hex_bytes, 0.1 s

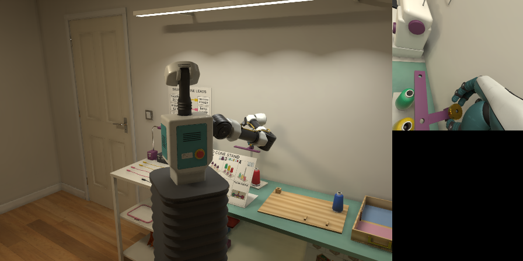R 368 643 2025, 1 100 0, -17 1 99, 32, tips 15 23 124, 24 70 126, 6 71 126, -10 40 64, -22 39 59. Base. Camera 912, 0 26 97, 100 2 0

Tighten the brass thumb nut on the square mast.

8028057FB7FB80765EAA580080080080080080080080080080080080F800800800800800800
